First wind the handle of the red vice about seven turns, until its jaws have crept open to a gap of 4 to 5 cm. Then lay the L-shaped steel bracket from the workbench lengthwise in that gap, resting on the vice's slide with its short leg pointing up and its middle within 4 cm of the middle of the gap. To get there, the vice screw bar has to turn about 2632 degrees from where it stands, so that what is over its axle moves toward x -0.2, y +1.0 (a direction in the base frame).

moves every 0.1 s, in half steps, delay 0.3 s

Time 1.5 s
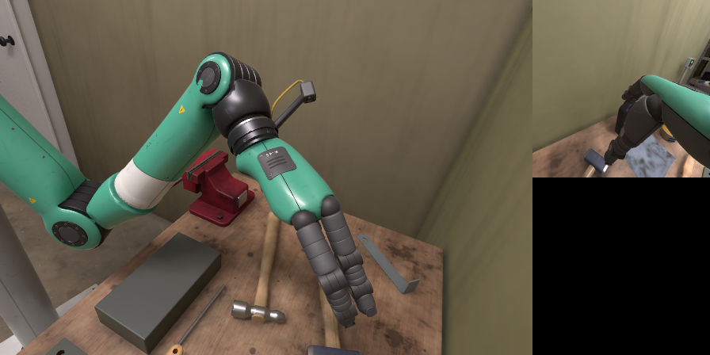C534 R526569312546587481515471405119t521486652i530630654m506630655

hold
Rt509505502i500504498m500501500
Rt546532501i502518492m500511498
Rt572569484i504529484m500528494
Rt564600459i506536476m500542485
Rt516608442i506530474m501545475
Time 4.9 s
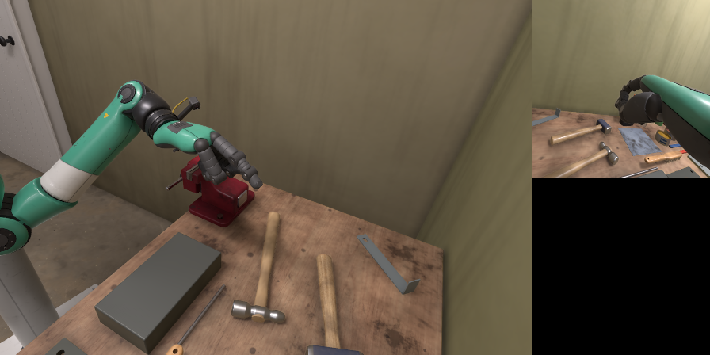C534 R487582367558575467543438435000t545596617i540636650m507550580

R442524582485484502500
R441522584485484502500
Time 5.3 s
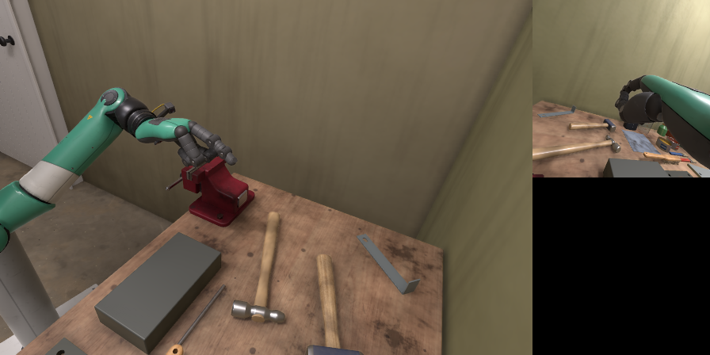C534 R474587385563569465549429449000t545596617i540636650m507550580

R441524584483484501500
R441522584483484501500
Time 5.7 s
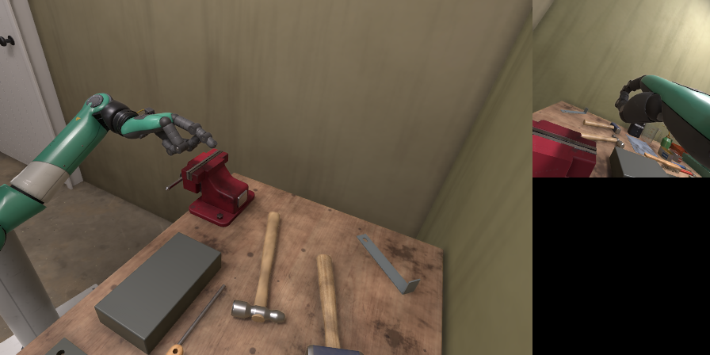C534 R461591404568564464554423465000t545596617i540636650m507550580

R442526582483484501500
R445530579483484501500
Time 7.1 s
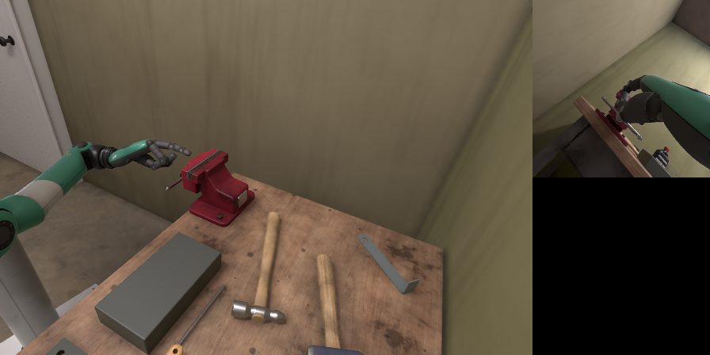C534 R441629439582549469555419518000t545596617i540636650m507550580

hold
hold
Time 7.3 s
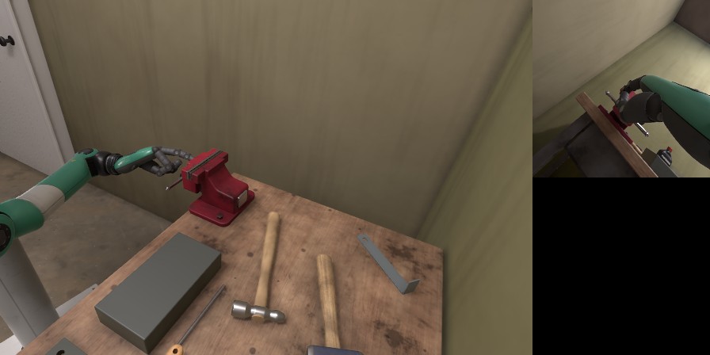C534 R445632437582549469555419518000t545596617i540636650m507550580

R502502501
R505516507
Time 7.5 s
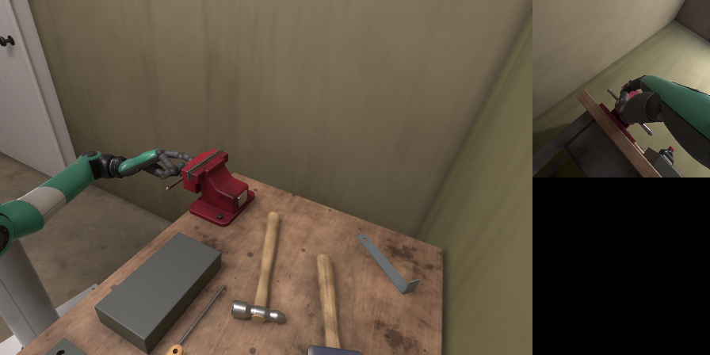C534 R446632436582549469555419518000t545596617i540636650m507550580

R506534511
R503552508
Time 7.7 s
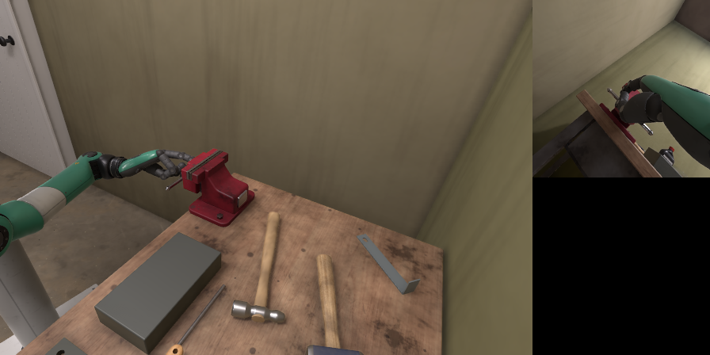C534 R446632436582549470555419518000t545596617i540636650m507550580

R496564499
R486574477i502494502
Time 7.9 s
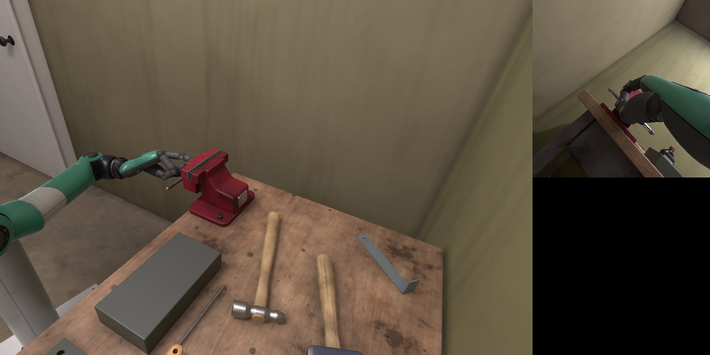C534 R447635437582549470555419518000t545596617i540636650m507550580

R476570455i503493503
R464550434
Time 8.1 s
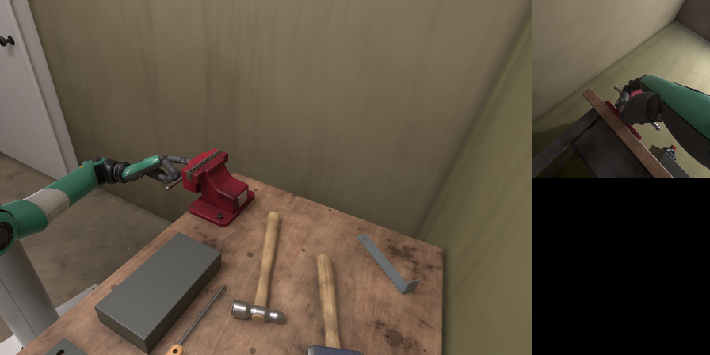C534 R447640438582548470555418517000t545596617i538643647m507550580

R459522422i500491504
R461486423i497490505
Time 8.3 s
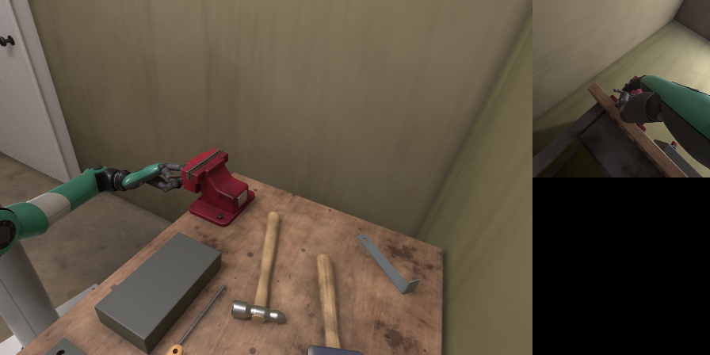C534 R445648435582548470554418517000t545596617i541645645m507550580

R465456430i496489505
R477432451i492488505
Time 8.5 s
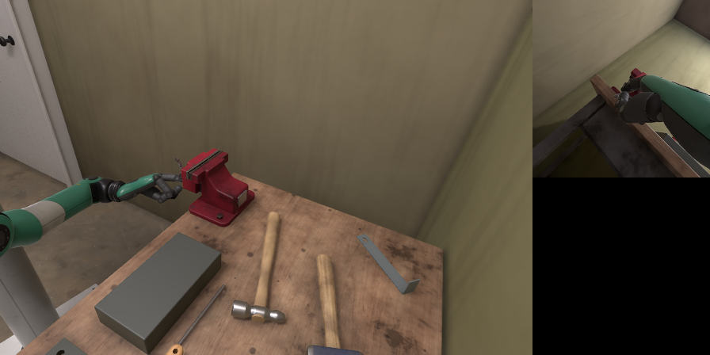C534 R441652428582549470555418518000t545596617i545645645m507550580

R490416475i490490504
R505414507i491496501
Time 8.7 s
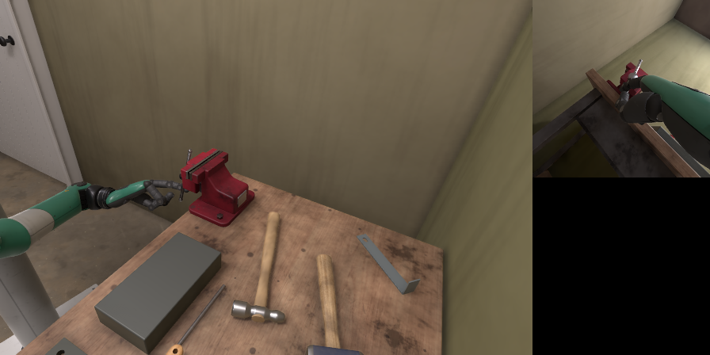C534 R437649420582549470556419519000t545596617i547640648m507550580

R519422533i493502499
R531442556i495507498
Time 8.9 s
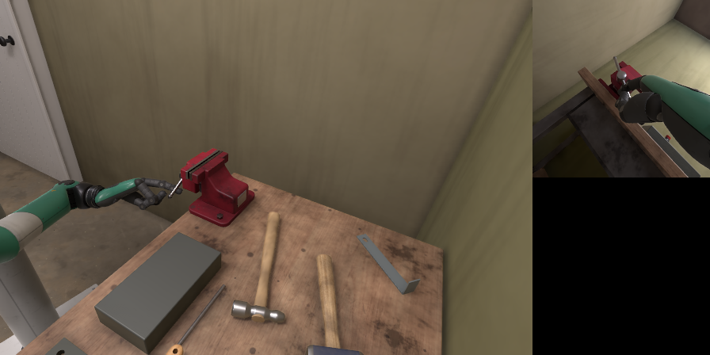C534 R435642416582549470556420520000t545596617i545628652m507550580

R540468572i498515497
R544502578i501519496
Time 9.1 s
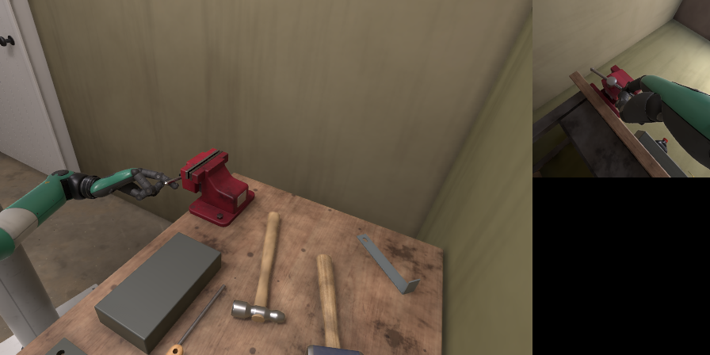C534 R435633418582549470556420520000t545596617i539619654m507550580

R539534574i501521495
R527562558i508515495
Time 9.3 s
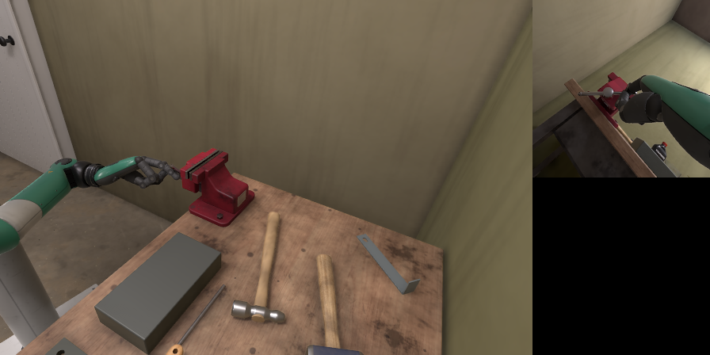C534 R438628425582549470555419519000t545596617i533616654m507550580

R515580534i511507497
R500586500i512500500
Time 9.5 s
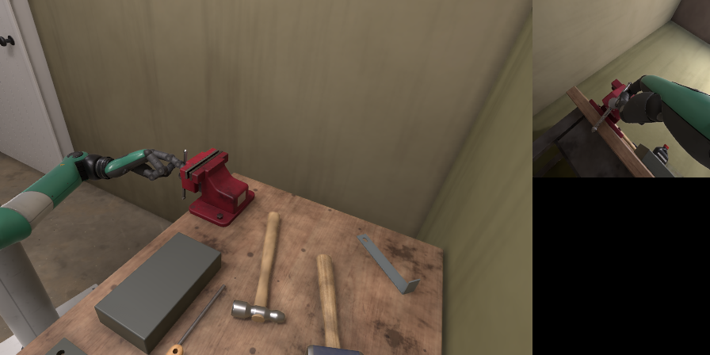C534 R443630432582548469555418517000t545596617i529627653m507550580

R484584473i512494503
R471566448i510496502
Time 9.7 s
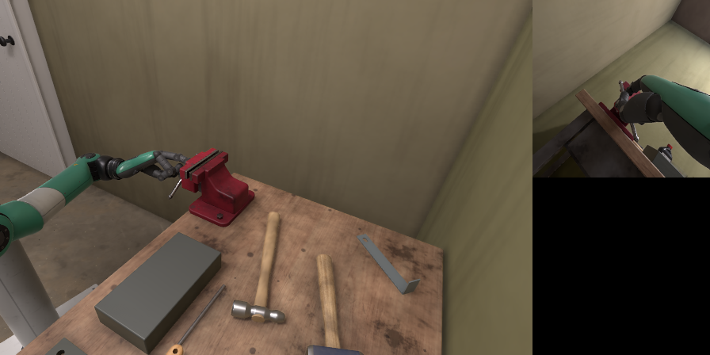C534 R445637438582548469554417516000t545596617i530644646m507550580

R463540430i506493503
R459506422i501492504
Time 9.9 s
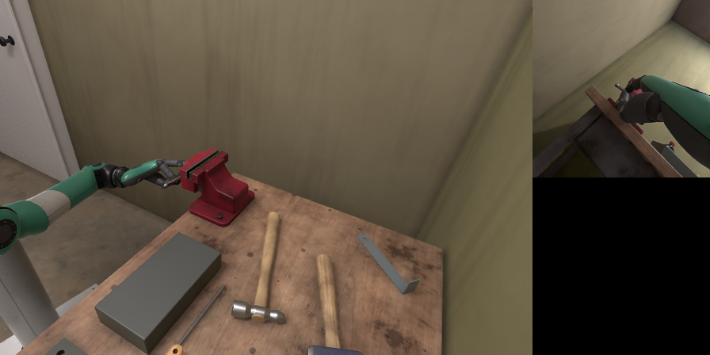C534 R444646436583548470554417516000t545596617i537649643m507550580

R461474423i498489506
R469444438i494486507
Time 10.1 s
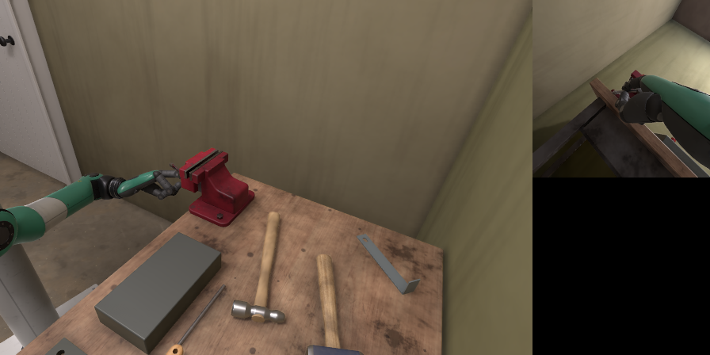C534 R441651431582548470554418517000t545596617i546650643m507550580

R480422459i491487507
R496414489i489489505
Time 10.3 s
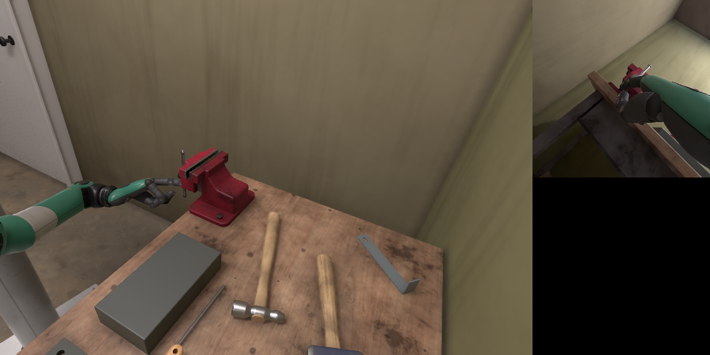C534 R437651423582549470555419519000t545596617i552647643m507550580

R511414518i489495502
R526430544i490500500
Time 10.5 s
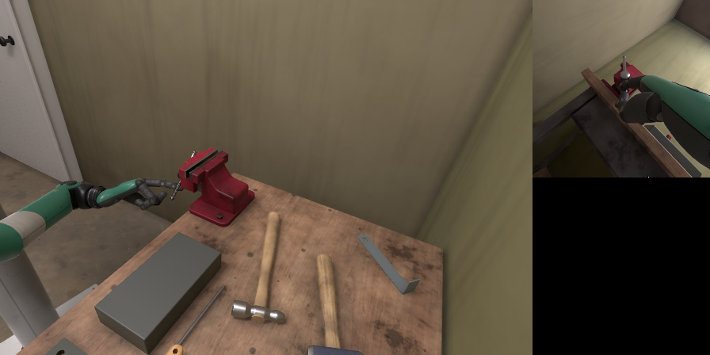C534 R433644418582549470556420520000t545596617i552635649m507550580

R536450563i493506499
R542482576i495514497
